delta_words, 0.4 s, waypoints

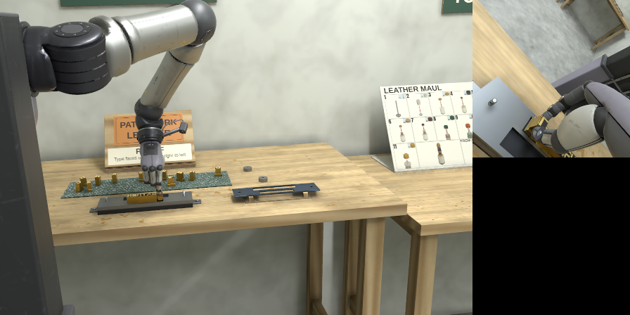R -203 388 1084, 0 100 9, 11 9 -99, 5, tips 13 27 104, 14 50 105, 6 38 53, -8 36 47. Base. Camera 435, -1 28 96, 100 3 0

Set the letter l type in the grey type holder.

R down 5 near 2 tipaway 0 close 5t501511497i501488496m500500500r500500500
